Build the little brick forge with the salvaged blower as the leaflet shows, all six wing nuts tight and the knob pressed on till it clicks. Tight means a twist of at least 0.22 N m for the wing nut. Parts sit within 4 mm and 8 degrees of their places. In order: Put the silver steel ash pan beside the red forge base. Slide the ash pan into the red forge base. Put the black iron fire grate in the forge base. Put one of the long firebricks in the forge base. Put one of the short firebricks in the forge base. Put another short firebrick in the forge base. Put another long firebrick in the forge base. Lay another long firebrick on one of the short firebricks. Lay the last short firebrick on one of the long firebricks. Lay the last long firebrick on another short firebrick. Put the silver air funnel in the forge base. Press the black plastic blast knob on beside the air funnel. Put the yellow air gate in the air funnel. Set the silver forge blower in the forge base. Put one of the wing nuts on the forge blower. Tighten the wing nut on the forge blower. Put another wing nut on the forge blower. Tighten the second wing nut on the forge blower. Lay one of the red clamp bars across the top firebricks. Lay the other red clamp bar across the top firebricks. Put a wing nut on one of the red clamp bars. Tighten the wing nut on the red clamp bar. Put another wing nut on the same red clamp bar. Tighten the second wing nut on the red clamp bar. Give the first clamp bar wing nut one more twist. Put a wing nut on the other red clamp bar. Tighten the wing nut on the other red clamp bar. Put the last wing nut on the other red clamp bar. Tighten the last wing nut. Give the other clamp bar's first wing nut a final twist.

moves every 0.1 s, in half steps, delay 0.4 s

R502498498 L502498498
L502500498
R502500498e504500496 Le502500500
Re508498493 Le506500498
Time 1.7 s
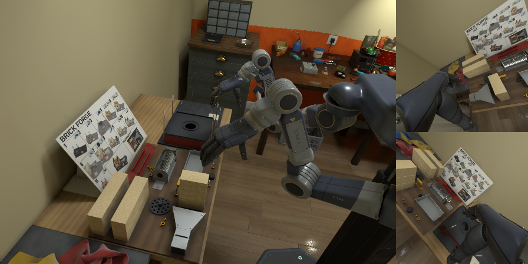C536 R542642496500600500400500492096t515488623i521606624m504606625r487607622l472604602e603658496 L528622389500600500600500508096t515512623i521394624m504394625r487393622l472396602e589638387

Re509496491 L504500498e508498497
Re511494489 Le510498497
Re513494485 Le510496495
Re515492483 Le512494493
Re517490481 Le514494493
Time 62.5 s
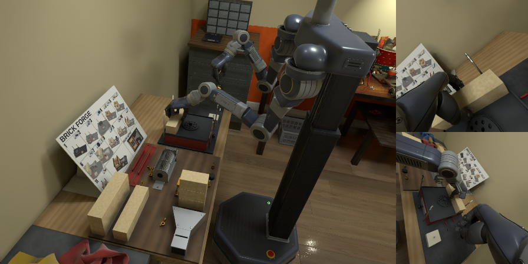C536 R538644563500600500412500453000t515553620i524548624m505539618r490543556l478542551e608651581 L487681526485599504597516479050t515487625i523422625m506422625r490457556l478459551e582653474

Lt500498500r500503504l500501504
Lr500501505
Ll500499503
Lr500500502l501500502
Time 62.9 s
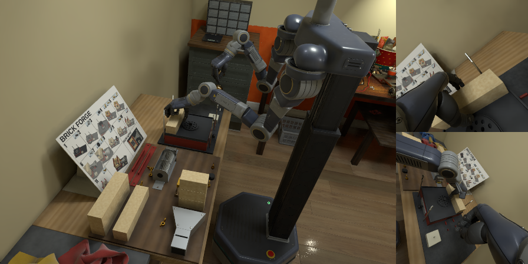C536 R538644563500600500412500453000t515553620i524548624m505539618r490543556l478542551e608651581 L487681526485599503597515479067t515495624i523413625m507413625r490458560l478460555e582653474

Lr500500501
hold
L502484498
L502456498
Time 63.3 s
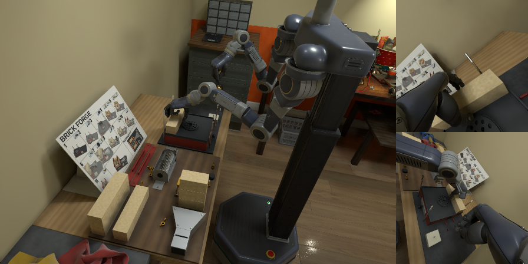C536 R538644563500600500412500453000t515553620i524548624m505539618r490543556l478542551e608651581 L487681526485599503597516479065t515493624i523413625m506413625r490460565l478461559e582653474

L502430498
L502414498
L502408498e487474543
L500408498
L502416498
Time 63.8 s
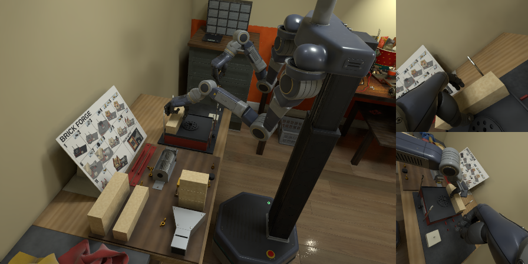C536 R538644563500600500412500453000t515553620i524548624m505539618r490543556l478542551e608651581 L487677526485599504597516479065t515493624i523413625m506413625r490460566l479461560e581653475

L502428496
L502452496
L500480496
hold
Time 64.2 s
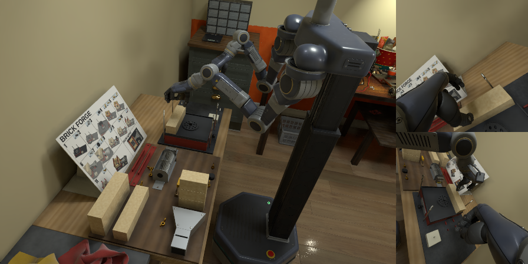C536 R538644563500600500412500453000t515553620i524548624m505539618r490543556l478542551e608651581 L487657526485599504597516479065t515493624i523413625m506413625r490460566l479461560e579648483

L502500498
hold
hold
hold
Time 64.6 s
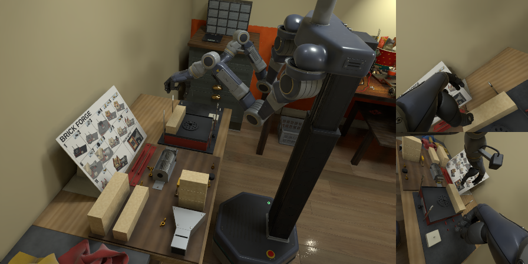C536 R538644563500600500412500453000t515553620i524548624m505539618r490543556l478542551e608651581 L487647526485599504597516479065t515493624i523413625m506413625r490460566l479461560e576644487

L502500498
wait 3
B500504500
B499516499
B499532497
B499544497
B499548497
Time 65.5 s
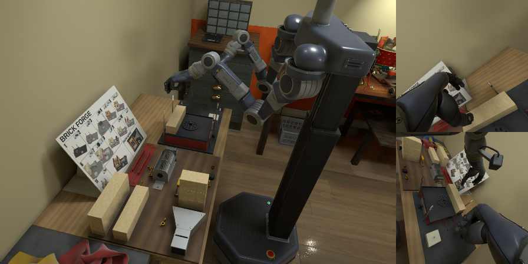C536 R538644563500600500412500453000t515553620i524548624m505539618r490543556l478542551e608651581 L487647526485599503597515479065t515493624i523413625m506413625r490460566l479461560e576644487

B498543497
B499531498
L507498518498500500500 B500514499
hold
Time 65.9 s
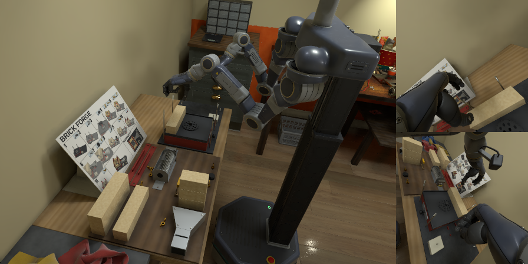C536 R536645552500600499411500454000t515553620i524548624m505539618r490543556l478542551e606651570 L485647516485599503596516479065t515493624i523413625m506413625r490460566l479461560e574645475

hold
hold
hold
hold
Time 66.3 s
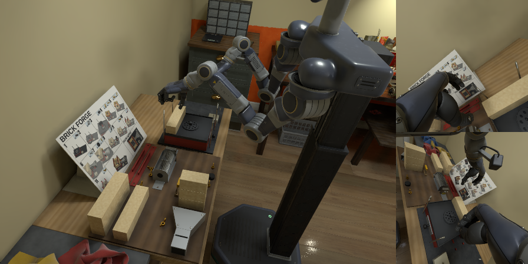C536 R534644536500600501411500454000t515553620i524548624m505539618r490543556l478542551e605651556 L483647500485599504596515478065t515493624i523413625m506413625r490460566l479461560e572644462

hold
hold
hold
hold
